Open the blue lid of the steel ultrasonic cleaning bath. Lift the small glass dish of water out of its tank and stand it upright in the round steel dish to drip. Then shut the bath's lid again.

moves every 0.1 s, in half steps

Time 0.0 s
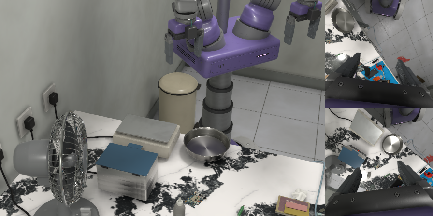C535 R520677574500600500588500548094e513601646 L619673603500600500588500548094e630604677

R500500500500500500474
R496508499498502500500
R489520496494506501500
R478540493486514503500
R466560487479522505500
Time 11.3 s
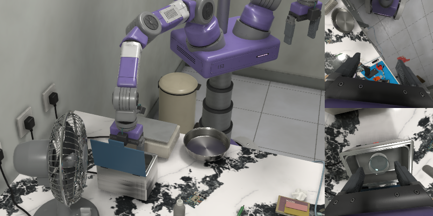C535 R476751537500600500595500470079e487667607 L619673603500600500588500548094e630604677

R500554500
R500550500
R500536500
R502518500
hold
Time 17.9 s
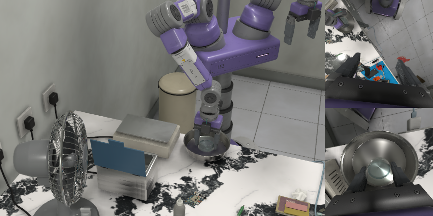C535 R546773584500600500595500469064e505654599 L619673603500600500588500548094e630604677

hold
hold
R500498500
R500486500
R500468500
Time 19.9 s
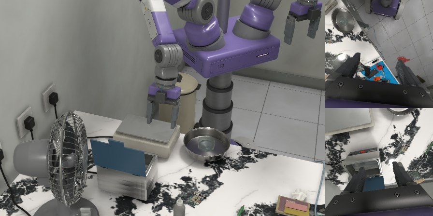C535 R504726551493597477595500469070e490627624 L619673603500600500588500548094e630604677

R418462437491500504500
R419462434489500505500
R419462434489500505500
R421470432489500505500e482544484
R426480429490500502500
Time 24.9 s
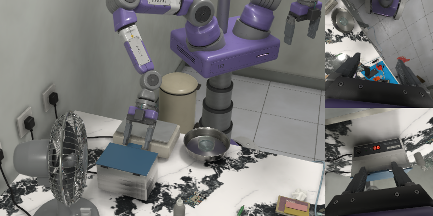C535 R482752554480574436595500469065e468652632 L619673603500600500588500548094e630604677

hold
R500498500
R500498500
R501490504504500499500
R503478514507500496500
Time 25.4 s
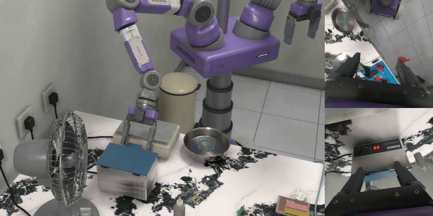C535 R482752554480575437595500469080e469650632 L619673603500600500588500548094e630604677

R508458527513500495500e531426503
R513442540519500494500
R514434544523500495500
R514436544523500493500
R511448532517500494500
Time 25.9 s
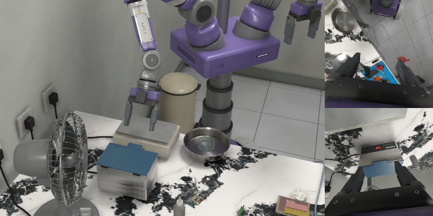C535 R485737564484585451595500469080e482626635 L619673603500600500588500548094e630604677

R509464521511500495500
R505482511
hold
hold
hold
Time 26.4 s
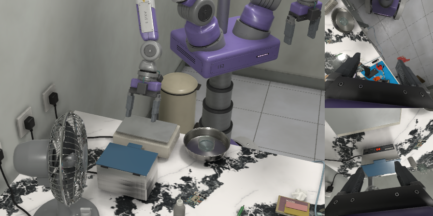C535 R486732567486588455595500469080e489619636 L619673603500600500588500548094e630604677

hold
hold
hold
hold
hold
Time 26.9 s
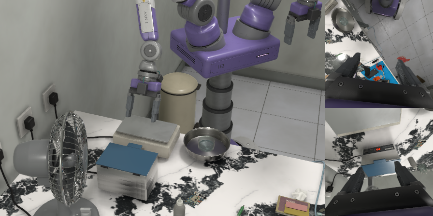C535 R486732567486588455595500469080e489619636 L619673603500600500588500548094e630604677

hold
hold
hold
hold
hold
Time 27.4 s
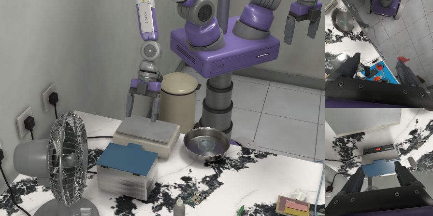C535 R486732567486588455595500469080e489619636 L619673603500600500588500548094e630604677

hold
hold
hold
hold
hold
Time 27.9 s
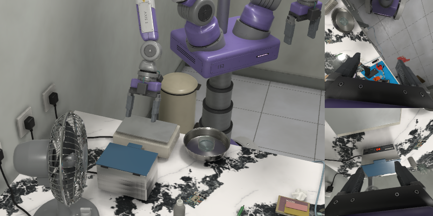C535 R486732567486588455595500469080e489619636 L619673603500600500588500548094e630604677

done
